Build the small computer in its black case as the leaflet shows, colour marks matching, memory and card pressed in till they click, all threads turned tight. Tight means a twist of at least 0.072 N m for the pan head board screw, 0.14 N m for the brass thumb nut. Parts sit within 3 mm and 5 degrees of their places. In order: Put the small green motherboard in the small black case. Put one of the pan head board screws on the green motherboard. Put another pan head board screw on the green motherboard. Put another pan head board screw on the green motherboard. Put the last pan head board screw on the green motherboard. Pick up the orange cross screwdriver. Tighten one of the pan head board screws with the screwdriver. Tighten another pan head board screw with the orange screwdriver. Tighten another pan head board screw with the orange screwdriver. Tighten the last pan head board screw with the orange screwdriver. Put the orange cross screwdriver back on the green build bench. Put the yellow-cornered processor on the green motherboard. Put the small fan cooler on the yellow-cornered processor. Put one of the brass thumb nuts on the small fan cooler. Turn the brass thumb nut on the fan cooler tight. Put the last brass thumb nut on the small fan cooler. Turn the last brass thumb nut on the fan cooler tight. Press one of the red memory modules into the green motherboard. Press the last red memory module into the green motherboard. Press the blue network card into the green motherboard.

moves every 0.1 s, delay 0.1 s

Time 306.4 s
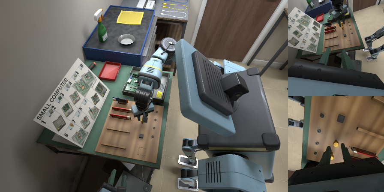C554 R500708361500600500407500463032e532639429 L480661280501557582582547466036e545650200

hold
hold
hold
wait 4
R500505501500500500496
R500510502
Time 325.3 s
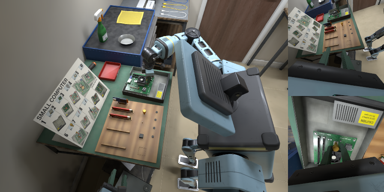C554 R508708434500600500515500401021e574651474 L480661280501557582582547466036e545651200

hold
hold
R500500500500502500500
R500500500500520500500e499497499
R500500500500543500500
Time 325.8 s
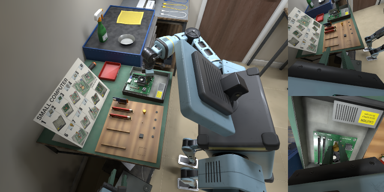C554 R508708434500600500503500400019e574650474 L480661280501557582582547466036e545651200

R500500500499556500500e500495499
R500500500499558500500
R500500500499559500500
R500500500499560500500
R500500500499560501500e501498500
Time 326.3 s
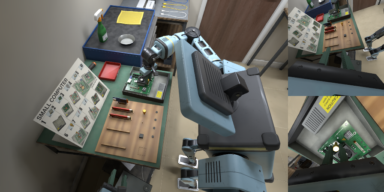C554 R508708434501600501413501451019e574650474 L480661280501557582582547466036e545651200

R500500500499559501500
R500500500499559501500
R501500500499559501500e503498501
R501500500499560501500
R501500500499560501500e502496500
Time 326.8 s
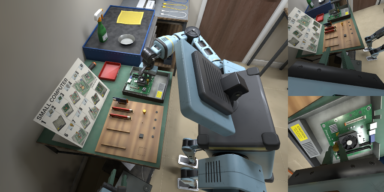C554 R508708434501600500417501556019e574648474 L480661280501557582582547466036e545650200

R501500500500559501500
R501500500500559500500
R501500500500558500500e501497500
R501500500500559500500
R501500499499559500500
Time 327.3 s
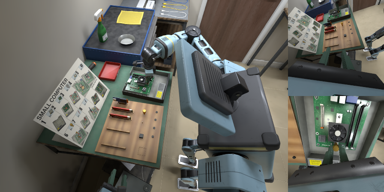C554 R508708434500600500513500599019e574647474 L480661280501557582582547466036e545650200

R501500499499559500500e501498500
R501500499499559500500
R501499499499559500500e501497500
R501499499499559500500
R501499499499558501500e500496499
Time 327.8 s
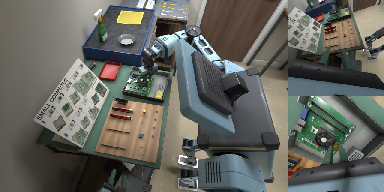C554 R508708434501600501595499533019e574646473 L480661280501557582582547466036e545650200

R501499499499540501500
R501499499499516501500
hold
hold
R500500500500500500500
hold
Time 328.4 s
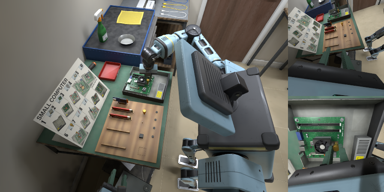C554 R508708434501600500600499496019e574645473 L480661280501557582582547466036e545651200

hold
hold
R501500500500500500510
R501500500500500500508
hold
hold
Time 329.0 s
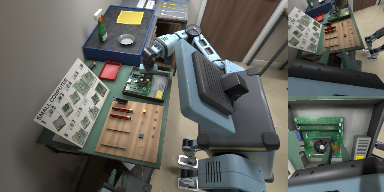C554 R509708434501600500600499496027e574645473 L480661280501557582582547466036e545651200

R499500500500494500500
R499499499500475501500
R500499499500457501500
R501500500500447500500e500501500
R501501500501443499500
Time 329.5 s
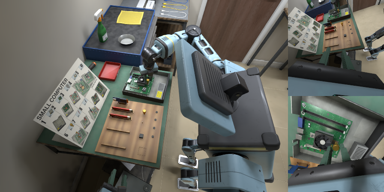C554 R508708434500600500587500549027e574646474 L480661280501557582582547466036e545651200

R500500500501442500500
R500500500500441500500
R500500500500441500500e500501500
R500500500501441500500
R499499500501441500500
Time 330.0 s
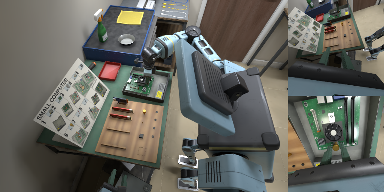C554 R508707434500600500495500600027e574647474 L480661280501557582582547466036e545651200

R500500500500441500500e500501500
R500500500500440500500
R500500500501441500500
R500500500501441500500e500500500
R500500500500441500500
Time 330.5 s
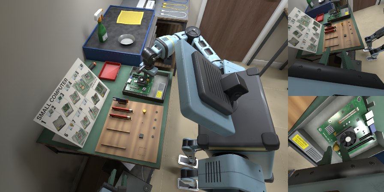C554 R508708434500600500408500540027e574648474 L480661280501557582582547466036e545651200

R500500500500440500500
R500501500501441500500
R500500500501441500500e500500500
R500500500501440500500
R500500500500440500500
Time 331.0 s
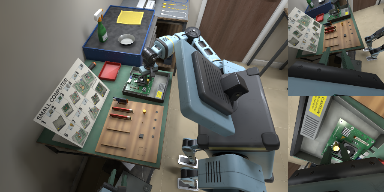C554 R508707434499600500424500435027e574650474 L480661280501557582582547466036e545651200

R500501500500441499500e500500500
R500500500501442500500
R500499499501442500473
R500500500501460500500
R500500501500484500500
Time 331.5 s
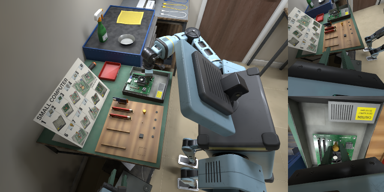C554 R509708434500600500513500401020e574651474 L480661280501557582582547466036e545651200

hold
R500500499500502500500
R500500499500519500500
R500500499500538500500e499497499
R500500500500533500500
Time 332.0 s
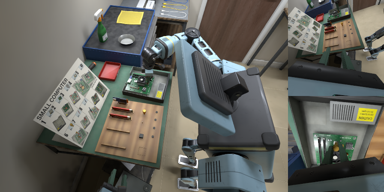C554 R509708434500600500487500401019e574650474 L480661280501557582582547466036e545651200

hold
hold
R500500500500500500500
R500500500500502500500
R500500500499518500500
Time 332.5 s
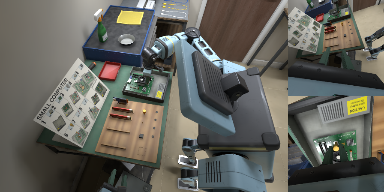C554 R509708434500600500475500403019e574650474 L480661280501557582582547466036e545650200

R500500500499539500500
R500500500499550500500e501498500
R500500500499553500500
R500500500499554501500
R500500500499553501500e501498500
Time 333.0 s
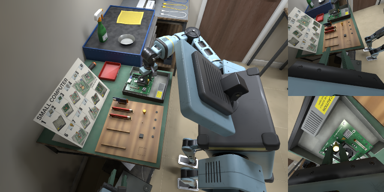C554 R508708434500600500409500458019e574650474 L480661280501557582582547466036e545651200

R500500500499553500500
R500500500499553500500
R500500501499554500500e502496500
R501500501500554500500
R501500501500554500500
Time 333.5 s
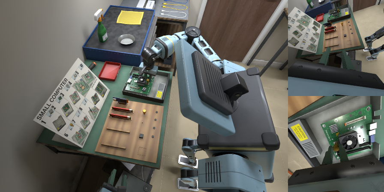C554 R508708434500600500416500554019e574648474 L480661280501557582582547466036e545651200

R501500500500553500500
R501500500500554500500e501496500
R501500500499553500500
R501500500499553500500
R501500500499553500500
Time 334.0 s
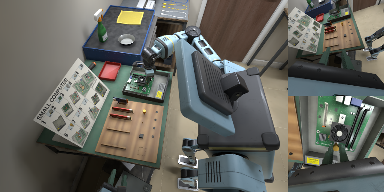C554 R508708434499600500499500600019e574648474 L480661280501557582582547466036e545651200

R502500500499554500500e500496499
R502500499499553500500
R501500499499545500500
R501500499498535500500
R501500499498530500500
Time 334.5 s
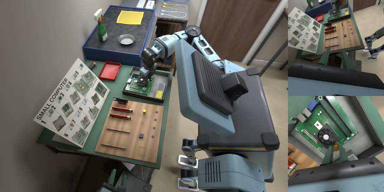C554 R508708434500600501576500565019e574647474 L480661280501557582582547466036e545651200

R501500499499530500500e501497500
R501499500499530500500
R500499500499530500500
R500500500500530500500
R500500500500529500500
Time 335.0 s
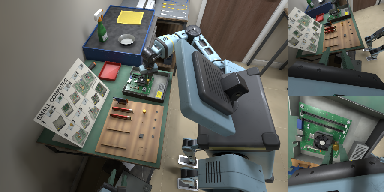C554 R508708434500600500599500516019e574646474 L480661280501557582582547466036e545650200

R501500500500520500500
hold
hold
R501500501500501500511
hold
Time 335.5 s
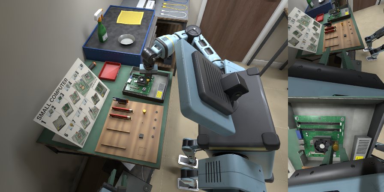C554 R508708434500600500600500499026e574646474 L480661280501557582582547466036e545650200

hold
hold
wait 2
R500493500e501493499
R500485499500499500500
R499478494500492500500
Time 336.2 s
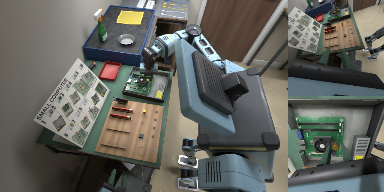C554 R509705434500600500600500499030e575644473 L480661280501557582582547466036e545651200

R498477489500482500500
R498485483500470500500
R497496478501461500500
R497502476501458499500
R497503475500457499500e485497492
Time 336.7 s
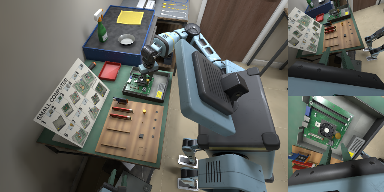C554 R507698424500600501584500554030e569642470 L480661280501557582582547466036e545650200

R498503476500457500500e486498492
R497502475500456501500e486499492
R497502475500457500500e485499491
R497502475500457500500
R497502476500457500500
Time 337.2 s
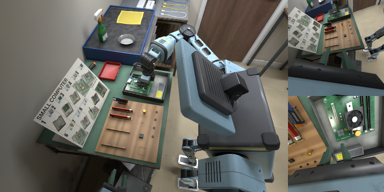C554 R506700411500600500519500598030e561641465 L480661280501557582582547466036e545651200

R497502476500457500500
R497502476501457500500e484499488
R497502475500456500500e484498487
R497502475500456500500
R497502475500457500500
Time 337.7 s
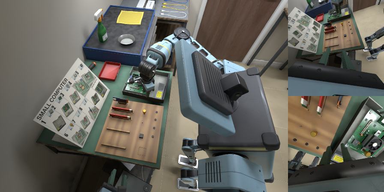C554 R504701397500600500441500581030e552642458 L480661280501557582582547466036e545650200

R497503476500457500500
R497502476500457500500
R497502476500457500500e485500484
R497502475500457501500
R498505476500458501500
